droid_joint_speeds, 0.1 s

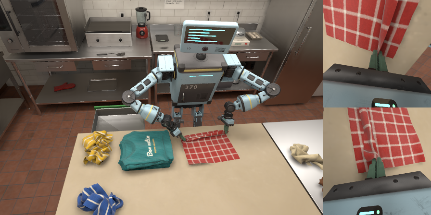R joints 79 58 -105 121 52 -25 153, 369 -131 854, 25 64 -73, 92 8 39, 2. L joints 94 52 -123 137 -148 69 17, 324 210 851, 35 -4 -94, -93 -10 -34, 2. Torso joints 489. Base. Camera 1280 -434 2004, -74 10 -67, 11 99 3

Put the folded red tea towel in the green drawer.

[-0.08, -0.05, 0.05, -0.06, -0.13, -0.03, 0.07, 1.00, -0.04, -0.02, 0.00, -0.06, -0.03, -0.04, 0.00, 1.00, 0.001, 0.000, 0.000, 0.00]
